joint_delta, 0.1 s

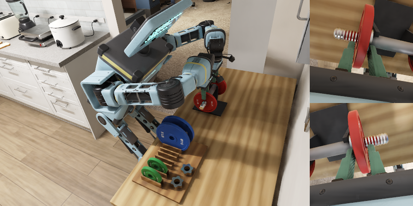R joints 133 0 -93 91 -79 87 -89, 428 87 142, 0 0 -100, -1 -100 0, 25. L joints 127 59 -86 125 -83 95 -114, 423 254 143, 0 0 -100, 0 -100 0, 25. Torso joints 330. Base. Camera 769 -829 884, -47 63 -62, 85 51 -13

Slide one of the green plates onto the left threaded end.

R502501503501503502501500 L502500502500503504500499 B500500500
